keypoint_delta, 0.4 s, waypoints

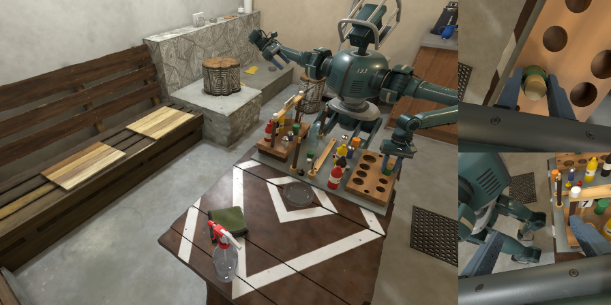R 278 444 1281, 72 57 -40, -49 0 -87, 92. L 658 716 759, -7 98 -18, -93 0 36, 33. Base. Camera 784, -2 63 78, 100 3 0

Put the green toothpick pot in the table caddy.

R499499500501500499501501499 L500508500505500498495500502 B500500500
